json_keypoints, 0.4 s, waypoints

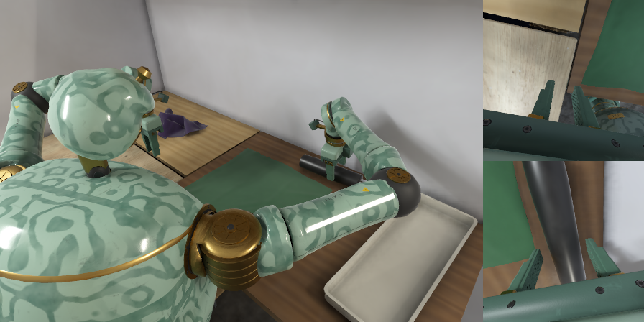R 597 -385 50, 18 -9 -98, 91 -35 20, 66. L 433 147 143, 1 0 -100, -46 -89 -1, 28. Base. Camera -180 -376 631, 75 29 -59, 32 -94 -6
{"right": {"points": [574.4, -374.5, 167.0, 557.2, -370.3, 40.8, 635.9, -400.4, 58.4]}, "left": {"points": [432.0, 146.8, 262.8, 421.6, 126.0, 142.7, 443.6, 168.7, 143.0]}, "base": [0.0, 0.0, 0.000]}

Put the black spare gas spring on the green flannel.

{"right": {"points": [580.6, -376.7, 129.9, 563.7, -372.4, 3.6, 642.3, -402.4, 21.3]}, "left": {"points": [431.8, 147.0, 263.0, 421.5, 126.1, 142.8, 443.5, 168.8, 143.1]}}
